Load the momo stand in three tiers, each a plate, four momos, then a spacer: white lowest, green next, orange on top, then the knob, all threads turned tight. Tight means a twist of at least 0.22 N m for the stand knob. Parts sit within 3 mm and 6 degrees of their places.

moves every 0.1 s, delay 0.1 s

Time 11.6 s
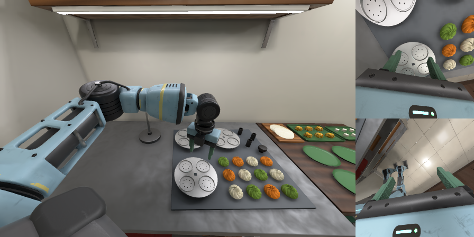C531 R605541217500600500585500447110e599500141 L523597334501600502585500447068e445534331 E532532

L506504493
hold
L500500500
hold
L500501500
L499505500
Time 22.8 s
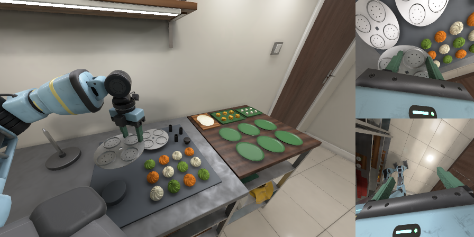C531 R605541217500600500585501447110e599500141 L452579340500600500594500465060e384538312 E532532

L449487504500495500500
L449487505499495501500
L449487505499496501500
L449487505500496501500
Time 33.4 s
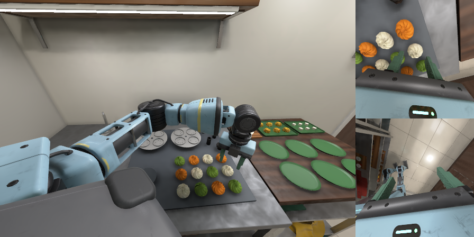C531 R598541186500600500566500424110e569499115 L551603328500600501583500444056e476554344 E549532

L501513499
L501521499500501501500
L500525499500501501497
L500521500500500500500
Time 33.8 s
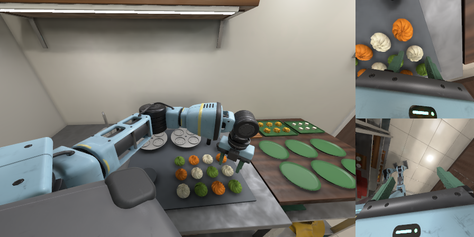C531 R598541186500600500566500424110e569499115 L551610328499600501582501443056e476556343 E549532

L500514500
L500506500500500500497
L500502500
L500500500500500500497
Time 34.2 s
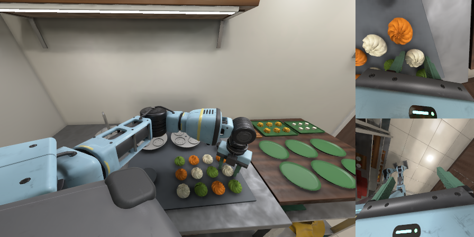C531 R598541186500600500566500425110e569499115 L551615328499600501583501444050e476560343 E549532

hold
hold
L500500500500500500497
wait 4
L500500500500500500497
L500500500500500500496
L500500500500500500509
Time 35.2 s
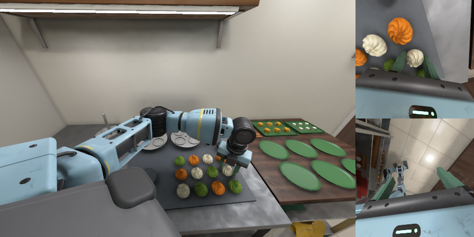C531 R598541186500600500566500424110e569499115 L551615328499600501583501444044e476560343 E549532

L500500500500500500497
L500500500500500500509
hold
L500500500500500500497
L500500500500500500509
hold
L500500500500500500509
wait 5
L500492500
L499483500
L492477504e490486505
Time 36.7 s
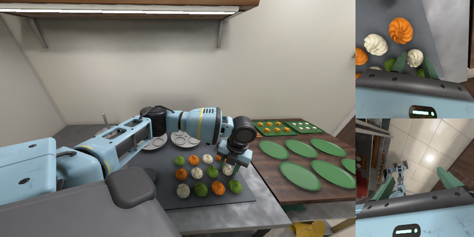C531 R598541186500600500566500425110e569499115 L551613328499600501583501444042e476559343 E549532

L482477509
L470476515
L460476520
L455477523
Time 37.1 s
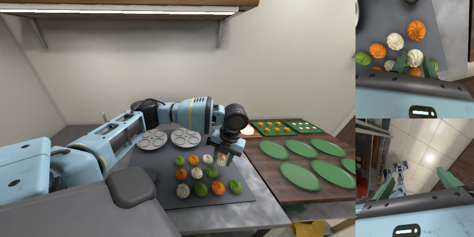C531 R598541186500600500566501424110e569499115 L542603333499600501583501444042e469554346 E549532

L453481523
L452485524500500500500e450491504
L451490524e449492501
L450494525e449496497
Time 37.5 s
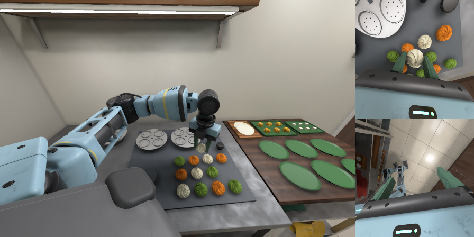C531 R598541186500600500566501424110e569499115 L521595343500600501583500444042e448550349 E549532

L449497525e449498493
L450499525
L450502525
L450503525
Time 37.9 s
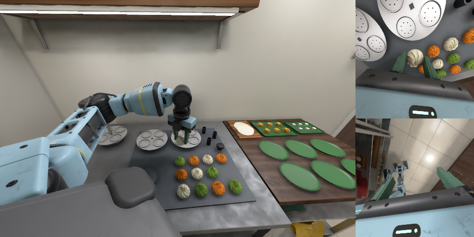C531 R598541186500600500566501424110e569500115 L500595354500600500583500444042e426549347 E549532

L450502525
L450502525
L450501525
L450502525
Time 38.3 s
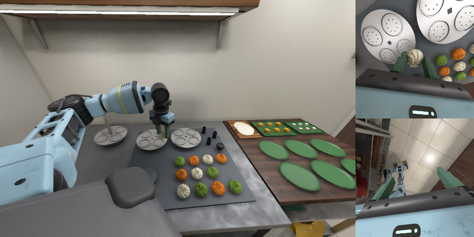C531 R598541186500600500566501424110e569500115 L478596365500600500583500444042e408549340 E549532

L449502525500500500500
L449502525
L451502525e480498485
L450502525e482500486
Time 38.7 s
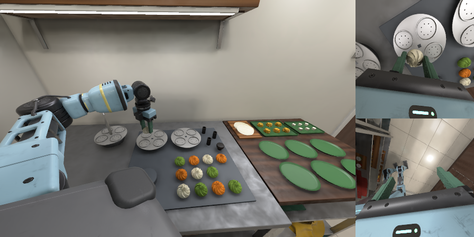C531 R598541186500600500566501424110e569500115 L456596376500600500583500444042e395547331 E549532

L450501525e485501488
L450501525
L450502525
L451503524
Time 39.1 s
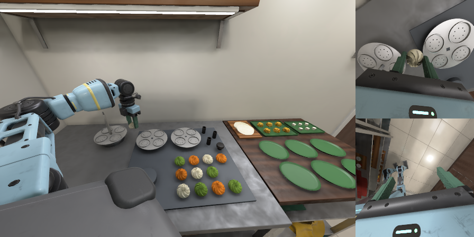C531 R598541186500600500566500424110e569499115 L434597387500600500583500444042e389546326 E549532

L455502523
L466501517
L477501511
L489501505
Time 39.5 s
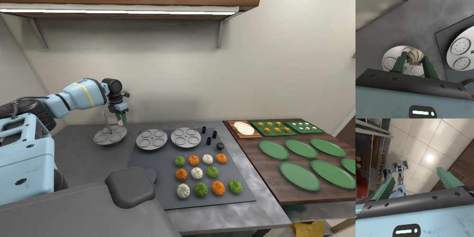C531 R598541186500600500566500424110e569499115 L417597396500600500583500444042e387546324 E549532

L497500502500500500500
hold
hold
L498504495
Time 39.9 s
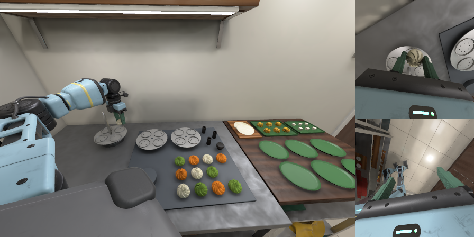C531 R598541186500600500566500425110e569499115 L415598397499600500583501444042e387545325 E549532

L495509491
L494515490
L495518491
L497515495
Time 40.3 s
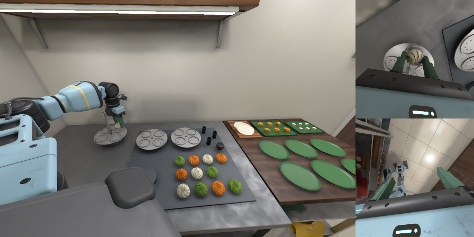C531 R598541186500600500566500424110e569499115 L413602393499600500583501444042e385545322 E549532

L499509499500500500512
L500505500
hold
hold
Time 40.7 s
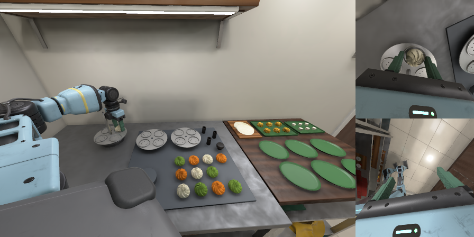C531 R598541186500600500566500424110e569499115 L412606392499600500583501444054e384545321 E549532

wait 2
L500491500
L502483499
L511481496
L523483491500501500500e501504502
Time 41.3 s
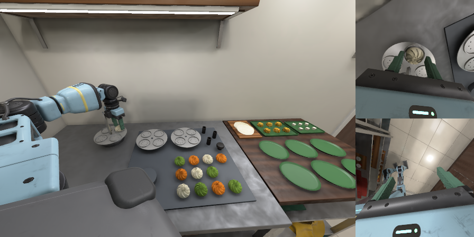C531 R598541186500600500566500424110e569499115 L412602392499600500583500444054e384545321 E549532

L537485486
L546488482500501500500
L550493479499502500500
L551496479
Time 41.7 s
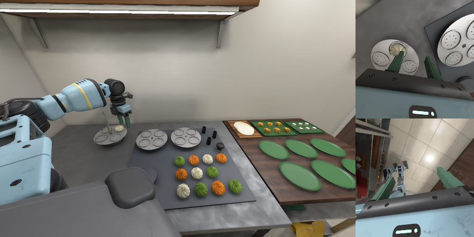C531 R598541186500600500566500424110e569499115 L427596387499600500582501443054e385545322 E549532

L552499480500502500500
L552501480
L552503479500502500500
L551504479
